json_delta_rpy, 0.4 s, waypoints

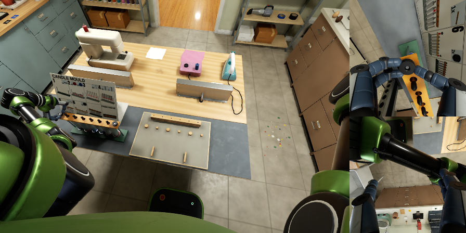R 233 -341 1588, 0 0 -100, 100 0 0, 126, tips 0 -75 146, 12 74 147, -12 74 147. L 429 744 1027, -1 1 -100, 92 -40 -2, 18, tips 0 19 127, 12 -19 131, -12 -13 129. Base. Head 10 59. Camera 99 13 1769, 51 9 -86, 18 -98 0

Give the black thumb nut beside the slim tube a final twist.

{"right": {"position": {"x": 0.8, "y": 0.4, "z": -0.1}}, "left": {"position": {"x": 1.8, "y": 0.9, "z": 1.0}, "rotation": {"roll": -0.1, "pitch": 0.1, "yaw": -6.6}, "grip": 0.03, "thumb": {"thumb_x": 0.0, "thumb_y": -14.4, "thumb_z": -7.9}, "index": {"index_x": 0.0, "index_y": 17.0, "index_z": -10.0}, "middle": {"middle_x": 0.0, "middle_y": 11.2, "middle_z": -5.8}}, "base": {"forward": 0.2, "left": 0.1, "turn_left": 0.0}}
